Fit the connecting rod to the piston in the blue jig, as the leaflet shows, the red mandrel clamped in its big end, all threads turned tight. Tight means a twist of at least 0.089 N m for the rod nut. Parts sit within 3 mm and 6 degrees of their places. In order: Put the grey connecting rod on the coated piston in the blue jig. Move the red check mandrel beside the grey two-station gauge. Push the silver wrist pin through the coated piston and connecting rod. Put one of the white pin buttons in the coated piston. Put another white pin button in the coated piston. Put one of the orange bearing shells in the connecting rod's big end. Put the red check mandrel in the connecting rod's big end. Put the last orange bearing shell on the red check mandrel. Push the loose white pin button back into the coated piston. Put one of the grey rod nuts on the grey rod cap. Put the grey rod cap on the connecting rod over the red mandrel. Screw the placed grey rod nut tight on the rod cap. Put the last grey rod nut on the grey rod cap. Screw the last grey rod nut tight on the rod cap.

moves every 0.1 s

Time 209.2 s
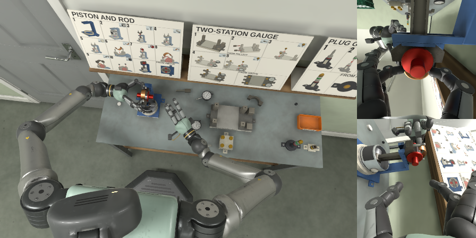C574 R492784338438498578505400502055t500463645i523603629m500535647r477603629e589742249 L464777355599498486514496599043t500532628i523422645m500471630r477416643e361735297

L497493499
L497488499
L497486499
L499486499
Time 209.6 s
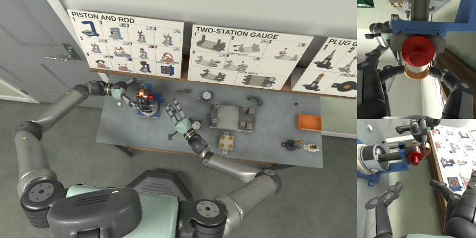C574 R492784338438498578505400502055t500463645i523603629m500535647r477603629e589742249 L463772355599498486514496599043t500532629i523422645m500471630r477416643e359733297

L502487499
L504488499
L503492499
hold
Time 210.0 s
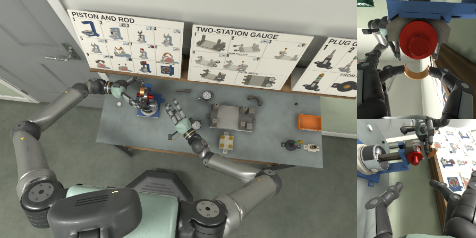C574 R492784338438498578505400502055t500463645i523603629m500535647r477603629e589742249 L464768355599498486514496599043t500532629i523422645m500471630r477416643e358732296

L500499498
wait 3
Rt500498500m500503500
Rt500489503m500512502
Rt500478503m500525502
Rt500468501m500533500
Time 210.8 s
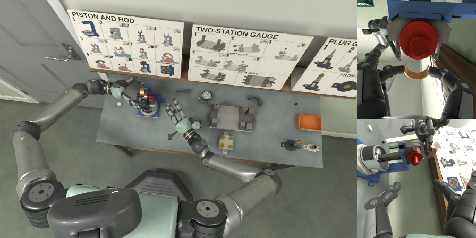C574 R492784338438498578505400502074t500454647i523603629m500546649r477603629e589742249 L464769354599498486514496599043t500532629i523422645m500471630r477416643e358732296

Rt500471498m500528498
Rt500479497m500517497
hold
hold
